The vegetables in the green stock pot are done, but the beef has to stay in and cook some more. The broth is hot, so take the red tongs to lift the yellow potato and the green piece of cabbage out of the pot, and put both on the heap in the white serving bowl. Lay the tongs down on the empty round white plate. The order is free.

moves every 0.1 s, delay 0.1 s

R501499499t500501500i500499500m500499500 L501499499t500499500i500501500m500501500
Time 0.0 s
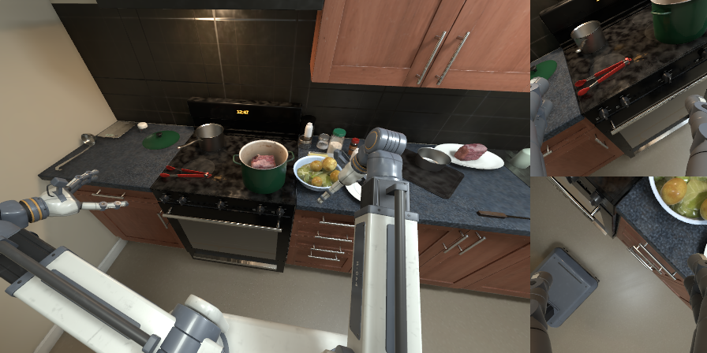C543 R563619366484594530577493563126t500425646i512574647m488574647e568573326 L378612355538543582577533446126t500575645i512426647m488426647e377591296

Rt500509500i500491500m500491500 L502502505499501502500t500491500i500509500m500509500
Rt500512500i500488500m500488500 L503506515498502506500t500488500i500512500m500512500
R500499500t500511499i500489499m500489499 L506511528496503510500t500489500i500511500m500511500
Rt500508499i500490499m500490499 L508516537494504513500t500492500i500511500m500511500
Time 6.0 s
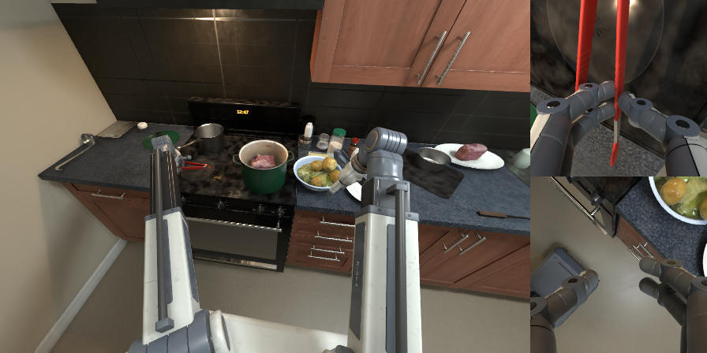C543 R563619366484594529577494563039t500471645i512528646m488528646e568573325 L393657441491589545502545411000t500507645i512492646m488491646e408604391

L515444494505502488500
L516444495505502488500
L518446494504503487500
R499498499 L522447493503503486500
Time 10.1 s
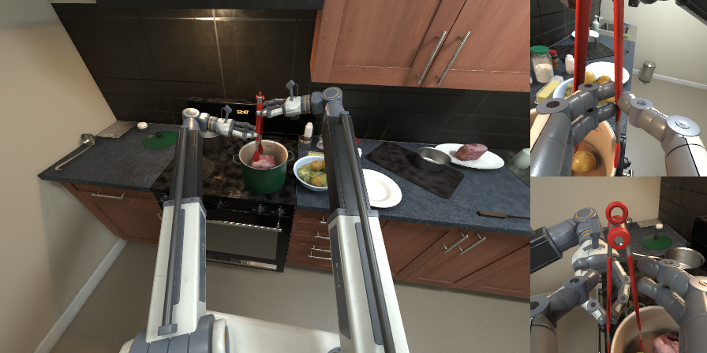C543 R499576424406524523525507597034t500474646i512525646m488525646e556569385 L492598418597523496499489401000t500507645i512491646m488492646e438589396

Rt500505500
Rt500505500i500495500m500495500
Rt500505500i500495500m500501500
Rt500501500m500501500
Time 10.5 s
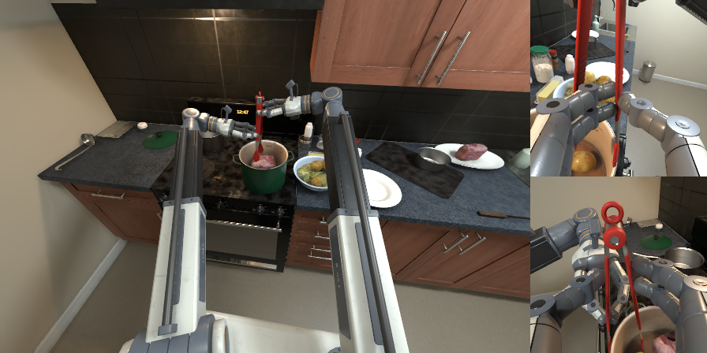C543 R499576424406524523525506597024t500479646i512520647m488522647e556569385 L492598418597523496499489401000t500507645i512492646m488491646e438589396

Rt500501500i500499500m500499500
Rt500505498i500497499m500495499
Rt500507498i500496499m500494499
hold
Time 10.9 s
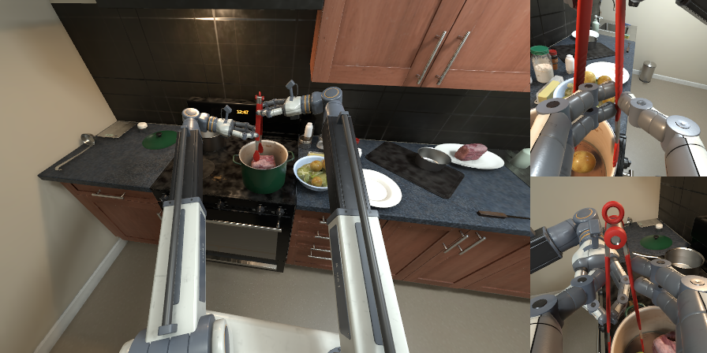C543 R499576424406524523525507597023t500480646i512519647m488522647e556569385 L492598418597523496499489401000t500507645i512492646m488491646e438589396

Rt500506498
hold
Ri500495498
Lt500487493i500511495m500509497
Lt500495498i500504499m500503499
Lt500501500i500499500m500499500
Lt500502500i500498500m500498500
Lt500503500i500497500m500497500
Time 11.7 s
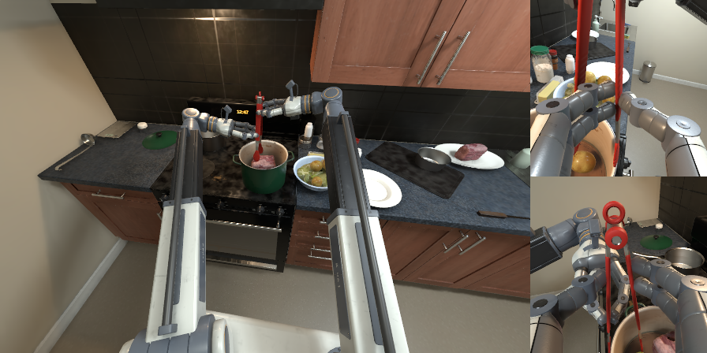C543 R499576424406524523525507597022t500481646i512519646m488522647e556569385 L492598418597523496499489401002t500509645i512490647m488490647e438589396

Lt500504500i500496500m500496500
hold
Lt500503500i500498500m500498500
Lt500503500
